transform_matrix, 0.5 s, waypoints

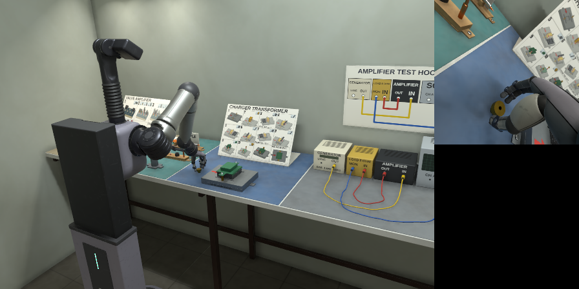R 498 -40 26, 0 1 -100, 99 -16 -1, 34, tips 13 16 104, 20 63 105, 5 63 105, -8 33 55. Base. Camera -867 -1021 766, 79 50 -35, 51 -86 -6
matrix: 0.156 0.988 -0.005 0.498 0.988 -0.156 0.006 -0.040 0.006 -0.006 -1.000 0.026; gripper: 0.034; thumb: 0.013 0.016 0.104; index: 0.020 0.063 0.105; middle: 0.005 0.063 0.105; ring: -0.008 0.033 0.055
base: 0.000 0.000 0.000

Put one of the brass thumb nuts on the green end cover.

matrix: 0.157 0.988 -0.003 0.498 0.988 -0.157 0.007 -0.040 0.007 -0.004 -1.000 0.021; gripper: 0.027; thumb: 0.013 0.021 0.104; index: 0.020 0.058 0.105; middle: 0.005 0.058 0.105
